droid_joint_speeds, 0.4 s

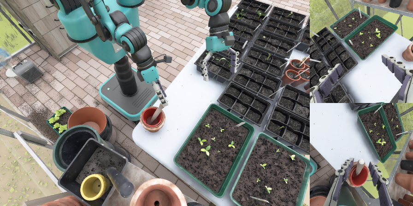R joints 5 33 160 0 58 129, 570 -226 954, 52 -5 -85, 61 -68 41, 50. L joints -13 42 136 14 56 155, 712 -28 1005, 50 -32 -80, -54 -84 0, 115. Torso joints 234. Camera 741 -488 1493, -30 36 -88, 79 61 -2

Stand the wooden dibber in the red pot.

[0.00, -0.44, -0.21, 0.00, -0.01, 0.00, 0.39, 0.00, 0.00, 0.00, 0.00, 0.00, 0.00, 0.01, 0.000]
